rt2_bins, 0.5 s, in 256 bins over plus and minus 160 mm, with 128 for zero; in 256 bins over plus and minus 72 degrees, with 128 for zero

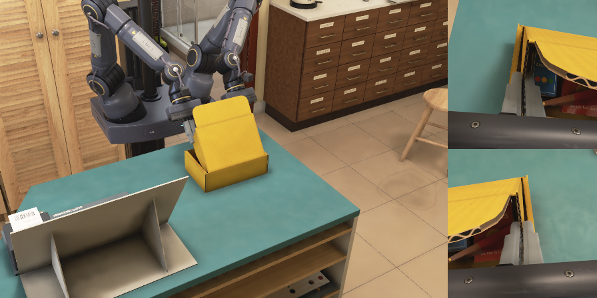R 522 -61 1017, 64 1 -77, -3 -100 -4, 2. L 518 142 1014, 64 2 -77, 7 -100 4, 2. Base. Camera 1795 -643 1884, -74 40 -54, 47 88 2

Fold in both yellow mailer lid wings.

0 131 128 102 129 100 128 209 131 128 102 129 99 127 209 128 128 128
